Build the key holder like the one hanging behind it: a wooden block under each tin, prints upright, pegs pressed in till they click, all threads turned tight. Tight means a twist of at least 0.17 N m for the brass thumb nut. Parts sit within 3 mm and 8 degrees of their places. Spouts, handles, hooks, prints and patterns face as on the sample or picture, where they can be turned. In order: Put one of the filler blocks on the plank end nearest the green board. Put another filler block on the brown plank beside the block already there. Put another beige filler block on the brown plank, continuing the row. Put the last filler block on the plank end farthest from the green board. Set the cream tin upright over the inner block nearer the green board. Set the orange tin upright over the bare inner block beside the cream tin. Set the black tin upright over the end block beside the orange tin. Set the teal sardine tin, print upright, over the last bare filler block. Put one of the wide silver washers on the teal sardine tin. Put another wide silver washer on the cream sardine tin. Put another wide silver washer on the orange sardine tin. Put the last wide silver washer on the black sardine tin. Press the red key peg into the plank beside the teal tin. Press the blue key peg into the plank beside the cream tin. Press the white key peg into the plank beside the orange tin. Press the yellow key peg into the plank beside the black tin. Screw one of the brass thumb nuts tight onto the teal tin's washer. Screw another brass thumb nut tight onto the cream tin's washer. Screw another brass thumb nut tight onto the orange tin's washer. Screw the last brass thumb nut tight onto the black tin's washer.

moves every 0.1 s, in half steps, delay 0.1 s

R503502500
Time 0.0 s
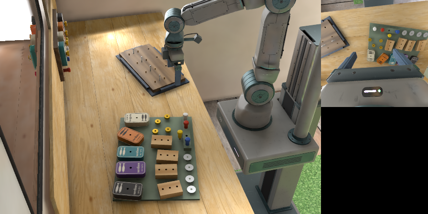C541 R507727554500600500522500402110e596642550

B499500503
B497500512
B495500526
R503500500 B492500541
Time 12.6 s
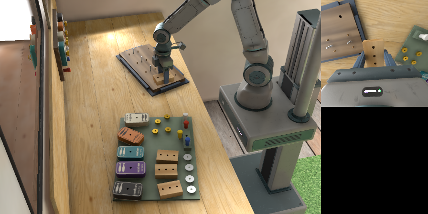C541 R498766604500600500543500410051e565649590

R506506605500484500500
R506510581500490500500
R503516551
R503512524
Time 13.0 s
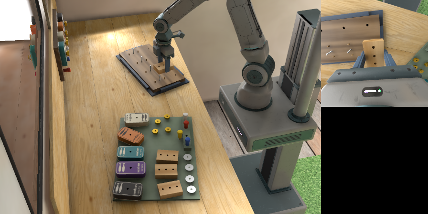C541 R498767623500600499551500414051e563651597

hold
hold
hold
hold
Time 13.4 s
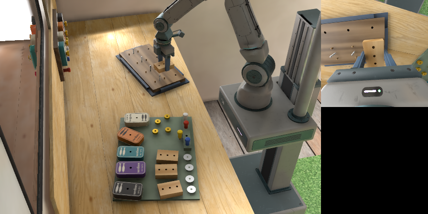C541 R498769625500600500551500414051e562651597

hold
R503500500500498500500
hold
R503500500500500500500
hold
R499502499
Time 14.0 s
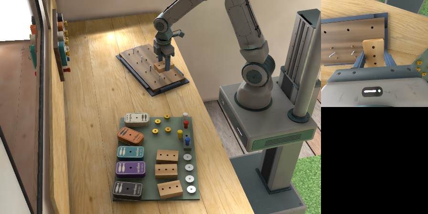C541 R499768625500600500551500414051e562651597

R486514494
R472528487
R474538489500498500500
R485540492
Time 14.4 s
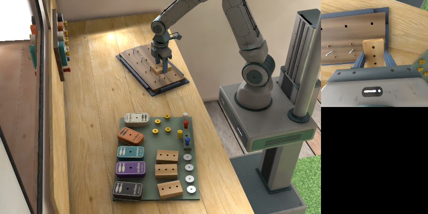C541 R494773623500600500551500414051e557654598

R497534497
R501526499
hold
hold
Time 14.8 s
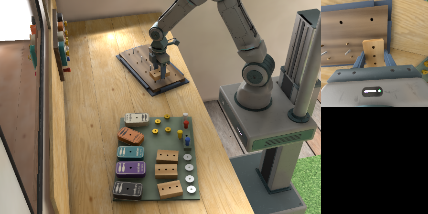C541 R493778623500600500552500414051e554656600

R501500501
hold
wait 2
R503514500
R503526500
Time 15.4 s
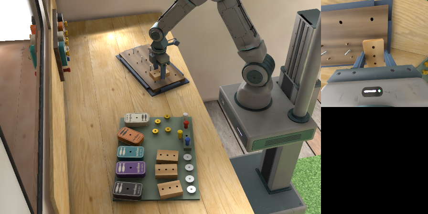C541 R493779623500600500552500414051e553656600

R503532500
R503526500
R501520501
R501518501
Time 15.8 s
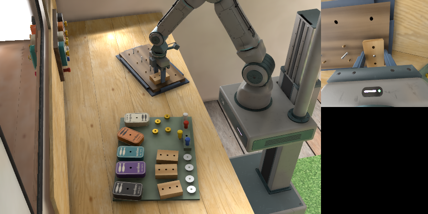C541 R493784623500600500552500414051e550658601

hold
R503504500
hold
hold
R503502500500500500513
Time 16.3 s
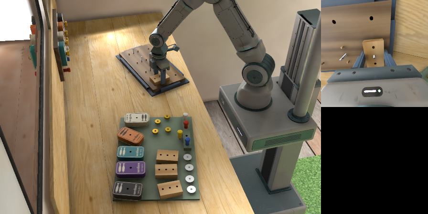C541 R493786623500600500552500414051e549659602

hold
hold
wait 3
R501480501
R501456499
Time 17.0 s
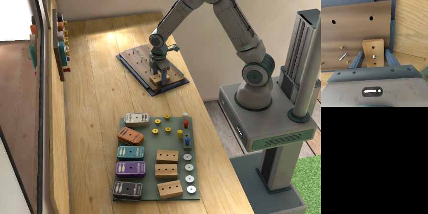C541 R493786623500600500552500414064e550658601

R504436486
R505432466500502500500
R505444437500506500500
R506460408500510500497
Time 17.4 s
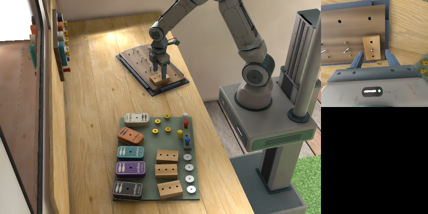C541 R493773618500600500551500414064e558652595

R507480391500514500500
R507492388500516500500
R507500388500518500500
R506500387499518501500
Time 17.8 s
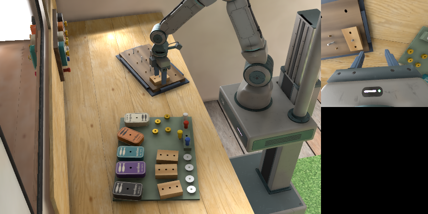C541 R494769596500600501542501409061e562649585

R506502387497518500500
R506502387499520499500
R506502387500520500500
R506500387500520500500
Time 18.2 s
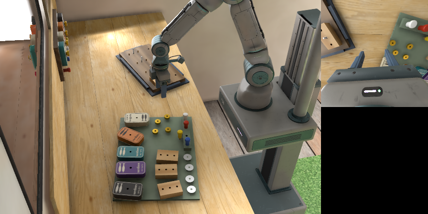C541 R495769573500600500529500404061e563649577

R507500388499520501500
R506502387499520501500
R506502387499520501500
R506500387500520500500
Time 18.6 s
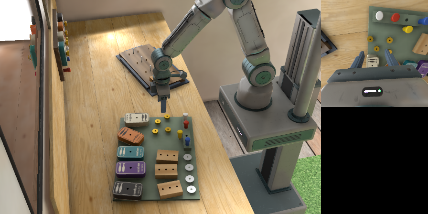C541 R496769550500600500515500401061e562650569

R507500388500520500500
R506500387500520500500
R506502387499518501500
R505502390499516501500
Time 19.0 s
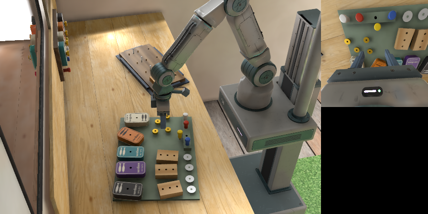C541 R497769527500600501501501400061e559653559

R507508397499514501500
R505514407499512499500
R503524435499508499500
R503526462499504501500
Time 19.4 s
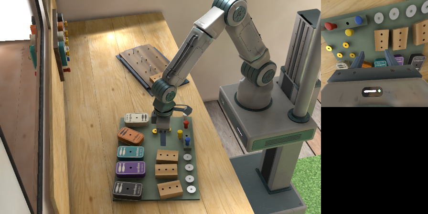C541 R498771506500600500492500400061e555657549

R504518486
R502508496
hold
hold
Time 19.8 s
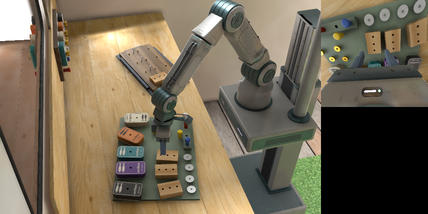C541 R498774503500600500491500400061e555658547

hold
R503522503
R501546504e460530488
R501566504
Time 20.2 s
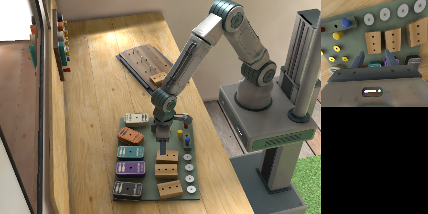C541 R498776503499600500491500400061e552660547

R501568501
R503556500500500500500
R503538500
R503518500
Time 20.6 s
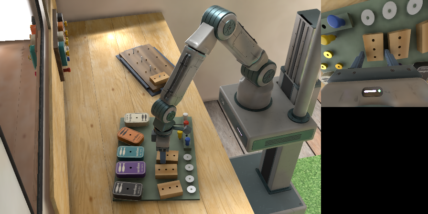C541 R498789503500600500491500400061e547665544

R503506500
R503502500
R501502501500500500487
hold
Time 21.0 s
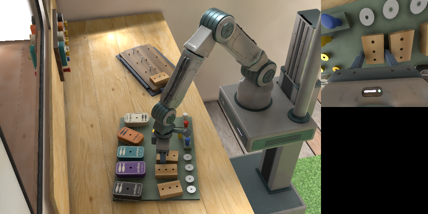C541 R498790503500600500491500400061e547665543

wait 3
R503500500500500500495
hold
hold
R503480500500500500507
R503454503
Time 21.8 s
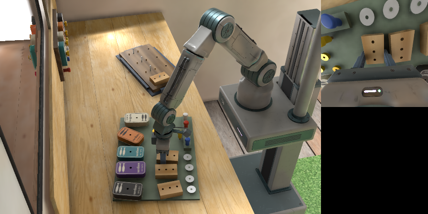C541 R498790503500600500491500400051e547665543

R502424511
R500408524500498500500
R497412551500494500500
R496430579500490500500
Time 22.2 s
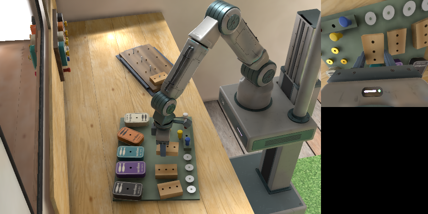C541 R498774506500600500492500400051e555657551

R496456600500488500500
R495478607500488500500
R493494612500486500500
R493500614500486500500
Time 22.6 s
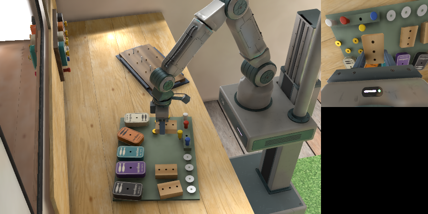C541 R496766526500600500500500400051e560651563

R494500616501486499500
R494500616501484499500
R493500614500484500500
R493502614500484500500
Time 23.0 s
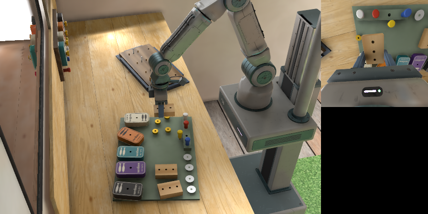C541 R494766550500600500511500401051e562649572

R494502613501484501500
R494500613501482501500
R493500614500482500500
R493500614500484500500
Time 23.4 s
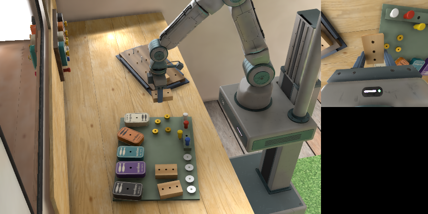C541 R492766573499600500523500403051e563649579

R493502614500484500500
R494500613500484500500
R493500614501484499500
R492500613503484500500
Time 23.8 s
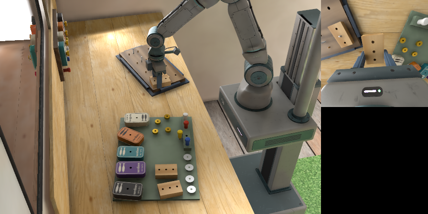C541 R490766596500600499534499406051e560650587

R494500613501484501500
R496500614500484500500
R493500614500486500500
R493502612500488500500
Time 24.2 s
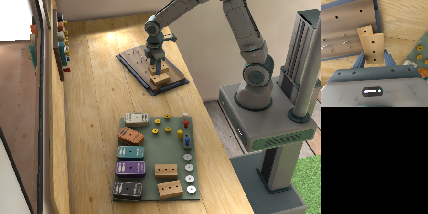C541 R488766620500600500544500410051e557653596

R493504606501488501500
R495506599500490500500
R496512573500494500500
R499516547
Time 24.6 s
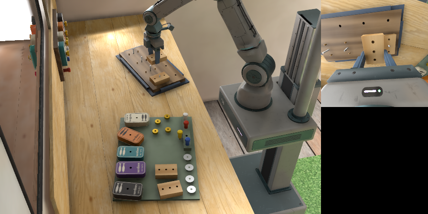C541 R486767641500600500551499414051e553658606

R500512521501498501500
hold
hold
hold
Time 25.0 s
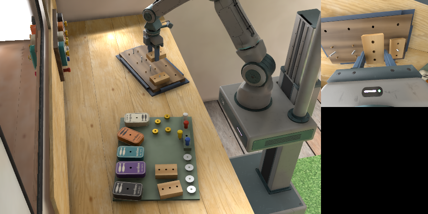C541 R486768645500600500552500415051e552659608

R503500500
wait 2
R489508491
R475518485
R464528478500502500500e457528506
R468530480e457530506
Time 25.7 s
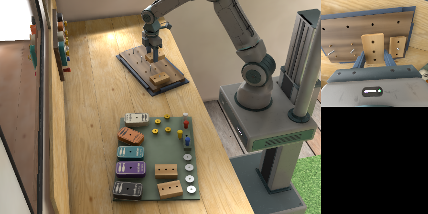C541 R483771643500600500552500414051e549661608

R481532488
R492530494
R501524499
R503518500
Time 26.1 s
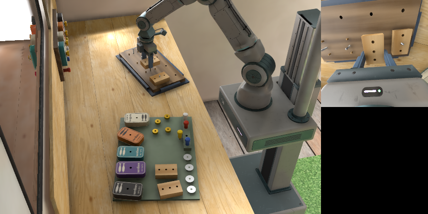C541 R479777640500600500551500414051e545664609

R503510500
hold
hold
R503514500
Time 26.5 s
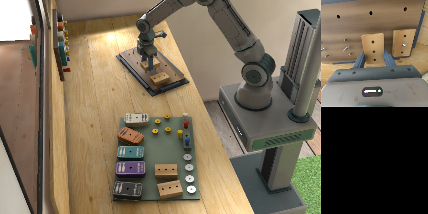C541 R479778640500600500551500414051e544665609

R501526501
R501532501
R503524500
R504520499
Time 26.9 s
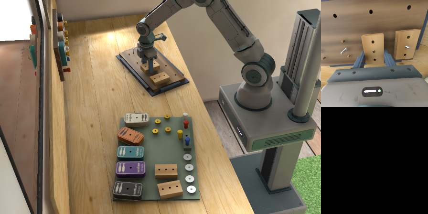C541 R479784640500600500551500414051e542667610

R503518500
R501512501
hold
hold
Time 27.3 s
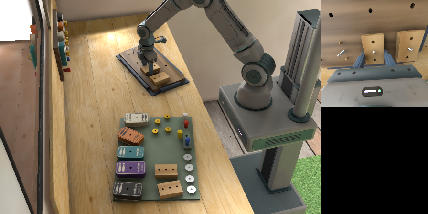C541 R479786640500600500551500414051e541668611

R503502500500500500513
hold
hold
hold
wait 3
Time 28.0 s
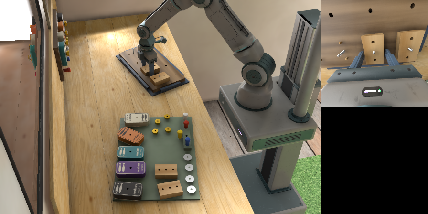C541 R479786640500600500551500414064e541668611

hold
R503478500
R503456497
R505434485
R507432466
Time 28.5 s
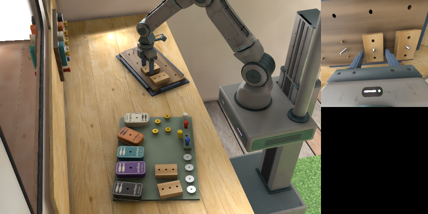C541 R479780640500600500551500414064e545664609

R509442435500502500500
R513462407500506500500
R517480390500510500500
R517492388500510500500
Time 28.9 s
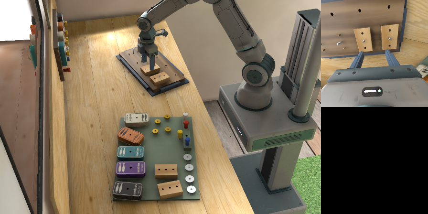C541 R481770625500600500549500413064e551657598

R517500388499510499500
R517502388499510499500
R517502388500512500500
R518500386500512500500
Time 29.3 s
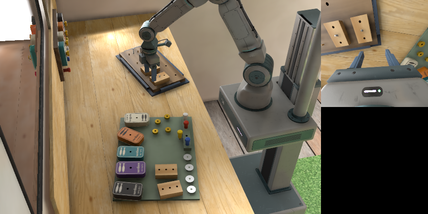C541 R484769602500600500542500409064e555653588

R516500386499512501500
R516502386499512501500
R517502388500512500500
R517502388500512500500
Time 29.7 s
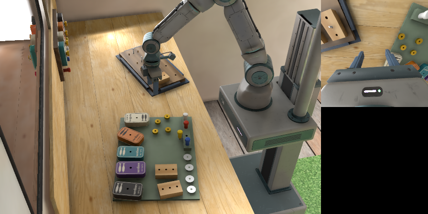C541 R487769579500600500534500406064e557651579

R517500388500512500500
R517500388499512499500
R516500386497514500500
R516502386499514501500
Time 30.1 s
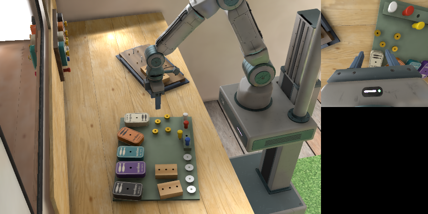C541 R490769555500600500526500403064e558651571

R517500388500512500500
R517500388500512500500
R517502388500512500500
R516502386499512501500
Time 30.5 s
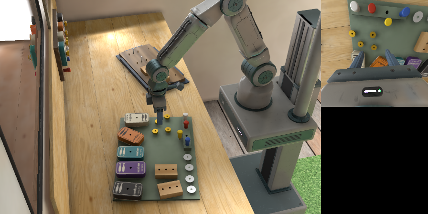C541 R493769532500600500516500401064e557653561

R516500386499510501500
R517500388500510500500
R517500388500510500500
R515504389500510500500
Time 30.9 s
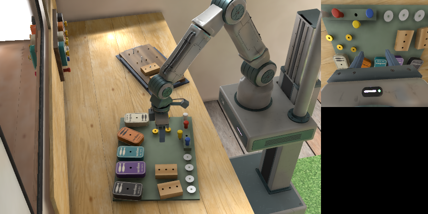C541 R496769509500600501509501400064e556656550

R514508396499510501500
R513514407499508501500
R510522434
R509528462499502499500
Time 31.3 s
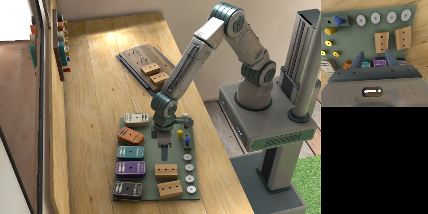C541 R499771488500600500503500400064e554662540

R504520486
hold
hold
hold
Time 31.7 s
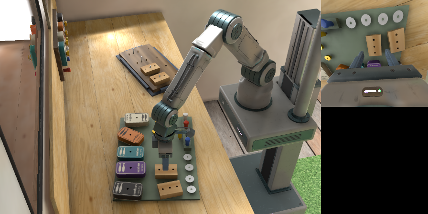C541 R499774485500600500502500400064e553664538

hold
R504524502
R507546502
R506564500
